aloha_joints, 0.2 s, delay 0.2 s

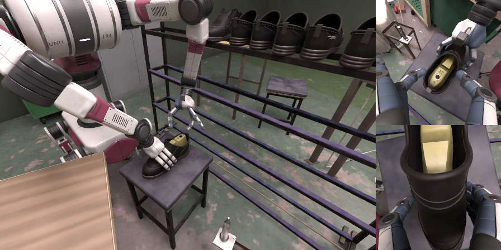R joints 105 -6 38 83 71 15 -73, 495 105 505, 0 41 -91, 100 0 0, 103, tips 0 -61 145, 23 59 146, 0 59 146, -23 59 146. L joints 127 12 -15 120 -65 64 75, 498 222 624, 38 -61 -69, -85 -53 0, 62, tips 0 47 145, 23 -102 130, 0 -33 147, -23 -103 129. Torso joints 77. Camera 1006 -220 1120, -58 56 -59, 70 72 -1
[2.219, 0.203, -0.260, 2.093, -1.140, 1.121, 1.302, 0.49, 0.000, 0.047, 0.145, 0.023, -0.102, 0.130, 0.000, -0.033, 0.147, -0.023, -0.103, 0.129, 1.837, -0.098, 0.669, 1.448, 1.245, 0.266, -1.271, 0.81, 0.000, -0.061, 0.145, 0.023, 0.059, 0.146, 0.000, 0.059, 0.146, -0.023, 0.059, 0.146, 0.077]

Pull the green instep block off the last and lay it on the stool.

[2.218, 0.203, -0.260, 2.093, -1.139, 1.121, 1.302, 0.33, 0.000, 0.030, 0.145, 0.023, -0.103, 0.129, 0.000, -0.028, 0.147, -0.023, -0.103, 0.129, 1.843, -0.107, 0.662, 1.445, 1.269, 0.267, -1.281, 0.82, 0.000, -0.062, 0.145, 0.023, 0.060, 0.147, 0.000, 0.060, 0.147, -0.023, 0.060, 0.147, 0.077]
